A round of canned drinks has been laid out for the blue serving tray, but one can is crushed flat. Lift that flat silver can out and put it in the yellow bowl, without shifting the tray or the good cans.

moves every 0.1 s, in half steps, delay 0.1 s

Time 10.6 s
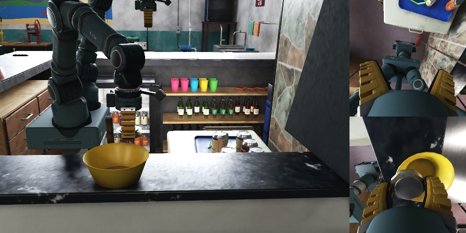C518 R468576449498600502512502401062e416503508 L472513608500600500507500400087e409484661

R476508463
R490502485
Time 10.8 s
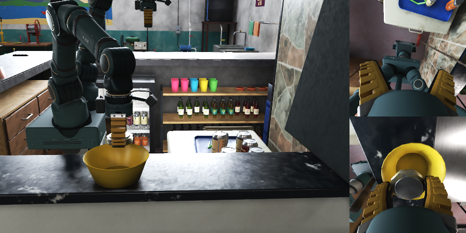C518 R465578444498600502512502401062e416504507 L472513608500600500507500400087e409484661

hold
hold
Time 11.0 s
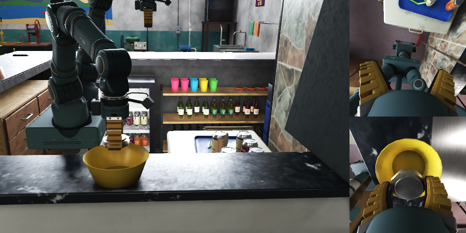C518 R464578443498600502512502401062e416505506 L472513608500600500507500400087e409484661

hold
R500500500
R500502500
R500508500
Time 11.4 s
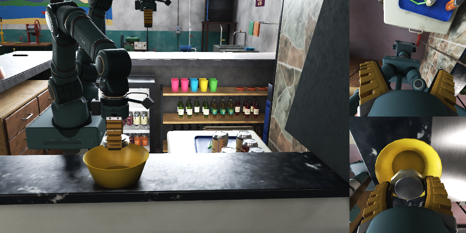C518 R464578443498600502512502401062e416505506 L472513608500600500507500400087e409484661

R500520500e496506493
R500538500
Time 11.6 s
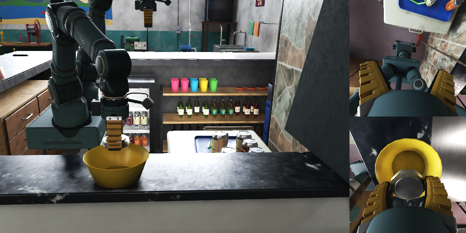C518 R464579443498600502512502401062e416505506 L472513609500600500507500400087e409484661

R500556500
R500566500
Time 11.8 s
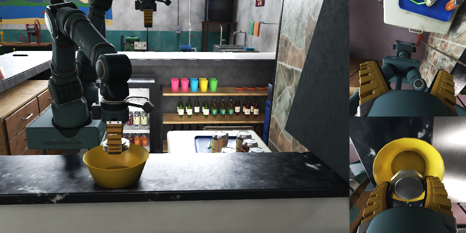C518 R464585443498600502512502401062e417507504 L472513608500600500507500400087e409484661

R500568500
R500556500
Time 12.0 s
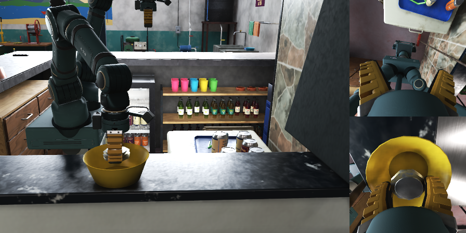C518 R464590443497600502512502401062e418509503 L472513608500600500507500400087e409484661

R500544500
R500528500
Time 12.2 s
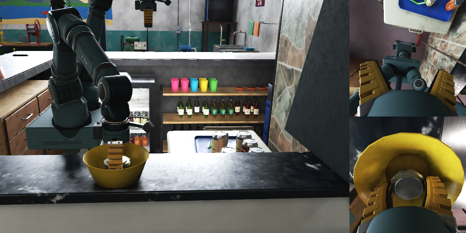C518 R464596443497600502512502401062e419510501 L472513608500600500507500400087e409484661

R500520500
hold
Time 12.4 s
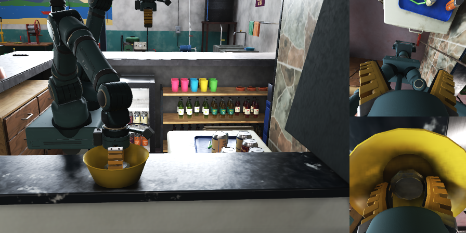C518 R464599443498600502512502401062e419511501 L472513608500600500507500400087e409484661

R500504500
hold
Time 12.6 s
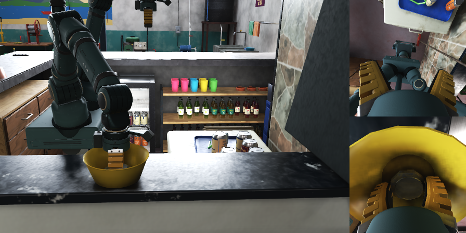C518 R464599443498600502512502401062e419511501 L472513608500600500507500400087e409484661

hold
R500500500500500500510
R500500500500500500504
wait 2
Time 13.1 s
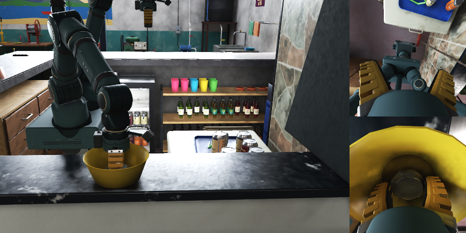C518 R464600443498600502512502401073e419511501 L472513608500600500507500400087e409484661

hold
hold
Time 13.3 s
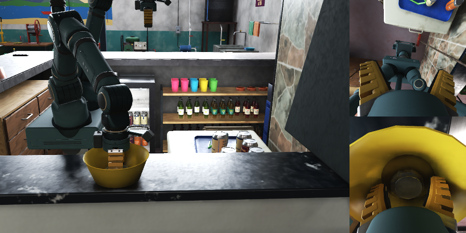C518 R464600443498600502512502401071e419511501 L472513608500600500507500400087e409484661

hold
hold
